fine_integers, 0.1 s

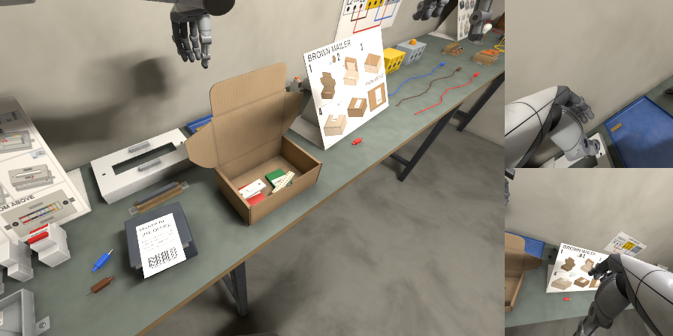R 551 -375 399, 0 0 -100, 100 0 0, 104, tips 9 -10 133, 25 112 135, 7 113 135, -11 113 131. L 734 72 285, -1 0 -100, -85 -53 1, 40, tips 14 -22 134, 25 -78 136, 6 -79 136, -11 -79 131. Base. Camera 136 -9 506, 68 -6 -73, -9 -100 0
55137,-37519,39948,-22198,-22198,4,10370,876,-995,13308,2490,11224,13492,654,11267,13535,-1139,11307,13135,73373,7205,28466,27438,-15222,-172,3996,1397,-2238,13371,2493,-7827,13578,649,-7881,13582,-1149,-7896,13093,0,0,0

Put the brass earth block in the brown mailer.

55105,-37536,39952,-22203,-22204,3,10370,877,-993,13308,2491,11221,13493,655,11266,13535,-1140,11305,13136,76797,8814,24167,27476,-15249,-19,4053,1388,-2237,13366,2490,-7830,13576,646,-7884,13578,-1147,-7973,13071,-1,-17,-3
